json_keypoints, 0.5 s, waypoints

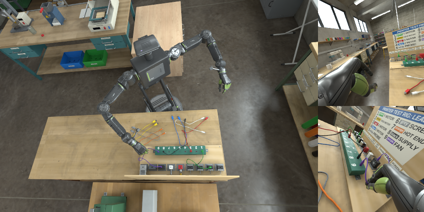R 555 -394 59, 21 17 -96, 93 29 25, 0, tips 15 43 125, 24 49 125, 6 49 126, -10 43 56, -22 41 51. L 502 383 228, 43 -45 -78, -88 0 -48, 13, tips 15 -27 124, 15 -66 125, 7 -43 74, -10 -40 66, -22 -39 59. Base. Camera 966 -262 1492, -45 10 -89, 49 86 -15
{"right": {"points": [530.7, -414.8, 174.9, 546.2, -397.3, 56.8, 564.7, -391.5, 61.8], "thumb": [14.9, 43.5, 125.5], "index": [23.7, 48.7, 125.1], "middle": [6.5, 49.1, 125.8], "ring": [-10.2, 43.1, 55.8], "little": [-21.7, 41.4, 50.6]}, "left": {"points": [451.3, 436.6, 322.1, 488.0, 382.6, 220.1, 516.6, 382.5, 235.7], "thumb": [14.7, -27.2, 124.2], "index": [15.0, -66.4, 125.0], "middle": [6.5, -43.1, 74.2], "ring": [-10.2, -40.4, 66.4], "little": [-21.7, -38.8, 59.4]}, "base": [0.0, 0.0, 0.000]}

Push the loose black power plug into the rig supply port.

{"right": {"points": [514.4, -405.9, 164.0, 529.6, -388.2, 45.9, 548.1, -382.5, 50.8], "thumb": [16.2, 59.5, 120.2], "index": [22.2, 45.1, 123.7], "middle": [5.5, 42.6, 122.3], "ring": [-10.3, 43.6, 55.6], "little": [-21.0, 40.6, 51.3]}, "left": {"points": [451.2, 436.6, 322.1, 488.0, 382.5, 220.2, 516.4, 382.4, 235.7], "thumb": [14.7, -27.3, 124.2], "index": [15.0, -66.7, 124.9], "middle": [6.4, -43.3, 73.8], "ring": [-10.2, -40.7, 65.7], "little": [-21.4, -38.8, 59.4]}}
